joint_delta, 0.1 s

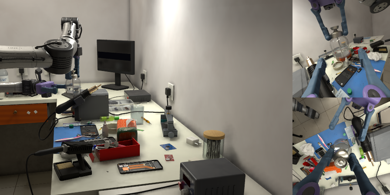R joints 85 32 -66 73 79 -110 121, 587 -243 251, -1 0 -100, 99 13 -1, 40. L joints 56 -3 -57 48 139 -47 85, 585 -182 185, 3 -100 5, -100 -4 0, 90. Torso joints 185. Camera -400 -1182 449, 85 49 -22, 50 -87 1

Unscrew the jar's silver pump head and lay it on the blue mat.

R500500500500500499500490 L514443509431494497479500
